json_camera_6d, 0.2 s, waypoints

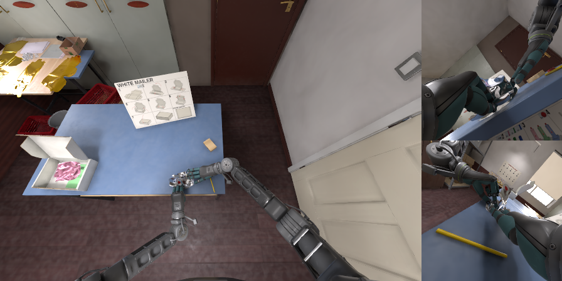R -41 221 856, -20 45 87, -98 -2 -21, 27, tips 56 104 75, 27 143 97, 4 148 108, -17 145 97. L -165 251 794, -10 -51 85, 6 85 52, 0, tips 13 -41 125, 17 -53 126, 6 -45 65, -10 -42 57. Base. Head 0 64. Camera 1621, 0 -44 -90
{"right": {"position": [-0.041, 0.221, 0.856], "rotation": [0.073, 0.895, -0.440, -0.977, -0.024, -0.211], "gripper": 0.027, "thumb": [0.056, 0.104, 0.075], "index": [0.027, 0.143, 0.097], "middle": [0.004, 0.148, 0.108], "ring": [-0.017, 0.145, 0.097]}, "left": {"position": [-0.165, 0.251, 0.794], "rotation": [0.994, -0.099, 0.054, 0.056, 0.852, 0.521], "gripper": 0.000, "thumb": [0.013, -0.041, 0.125], "index": [0.017, -0.053, 0.126], "middle": [0.006, -0.045, 0.065], "ring": [-0.010, -0.042, 0.057]}, "base": [0.000, 0.000, 0.000], "head": [-0.001, 1.115]}

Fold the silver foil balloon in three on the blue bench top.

{"right": {"position": [-0.023, 0.217, 0.856], "rotation": [0.073, 0.892, -0.445, -0.981, -0.015, -0.191], "gripper": 0.023, "thumb": [0.056, 0.104, 0.075], "index": [0.027, 0.144, 0.096], "middle": [0.005, 0.141, 0.114], "ring": [-0.017, 0.145, 0.097]}, "left": {"position": [-0.165, 0.252, 0.795], "rotation": [0.994, -0.097, 0.054, 0.055, 0.853, 0.519], "gripper": 0.000, "thumb": [0.016, -0.051, 0.122], "index": [0.018, -0.042, 0.122], "middle": [0.006, -0.045, 0.065], "ring": [-0.010, -0.042, 0.057]}, "base": [0.000, 0.000, 0.000], "head": [-0.002, 1.116]}
